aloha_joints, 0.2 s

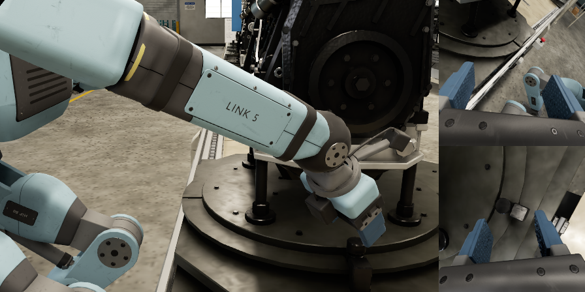R joints 102 50 -126 87 113 -29 173, 716 -348 761, 42 41 -81, 53 -83 -14, 59. L joints -31 58 24 137 -65 49 -35, 372 321 861, 38 -87 -31, -83 -47 29, 94. Torso joints 116. Camera 538 -936 1045, -3 96 -28, 100 3 -1
[-0.541, 1.008, 0.427, 2.392, -1.142, 0.847, -0.613, 1.00, 1.772, 0.873, -2.197, 1.526, 1.972, -0.502, 3.018, 0.63, 0.116]

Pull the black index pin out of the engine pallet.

[-0.540, 1.008, 0.428, 2.389, -1.139, 0.849, -0.615, 1.00, 1.813, 0.764, -2.315, 1.477, 2.061, -0.485, 3.008, 0.59, 0.115]
